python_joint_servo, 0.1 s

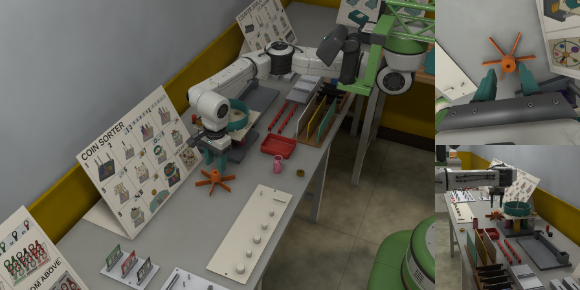R joints -4 90 -95 68 -88 86 -3, 774 383 83, 0 -1 -100, 96 -27 0, 45. Torso joints 332. Base. Camera 228 1434 1098, 36 -70 -62, -89 -45 -1
arm.servo_j([-0.071, 1.573, -1.653, 1.181, -1.535, 1.503, -0.046])
arm.gripper.move(0.045)
torso.move(0.332)
base.move(0.000, 0.000, 0.000)

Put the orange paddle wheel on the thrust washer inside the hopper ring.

arm.servo_j([-0.071, 1.570, -1.654, 1.179, -1.538, 1.499, -0.048])
